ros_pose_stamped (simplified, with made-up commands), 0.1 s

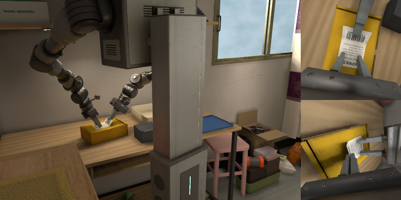R 497 -38 102, 6 70 -71, 4 71 71, 2. L 502 38 88, -3 -43 -90, -100 8 -1, 36. Base. Camera -725 619 593, 75 -60 -27, -63 -78 -3
right_pose: {position: {x: 0.4968, y: -0.0384, z: 0.1019}, orientation: {x: 0.032, y: 0.923, z: 0.382, w: 0.018}}
right_gripper: {position: 0.0024}
left_pose: {position: {x: 0.5023, y: 0.0377, z: 0.0877}, orientation: {x: 0.663, y: -0.716, z: 0.151, w: 0.159}}
left_gripper: {position: 0.0358}
base: {forward: 0.0000, left: 0.0000, turn_left: 0.000}

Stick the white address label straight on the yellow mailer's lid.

right_pose: {position: {x: 0.4966, y: -0.0476, z: 0.1070}, orientation: {x: 0.032, y: 0.923, z: 0.382, w: 0.017}}
right_gripper: {position: 0.0174}
left_pose: {position: {x: 0.5018, y: 0.0386, z: 0.0848}, orientation: {x: 0.664, y: -0.715, z: 0.148, w: 0.160}}
left_gripper: {position: 0.0360}
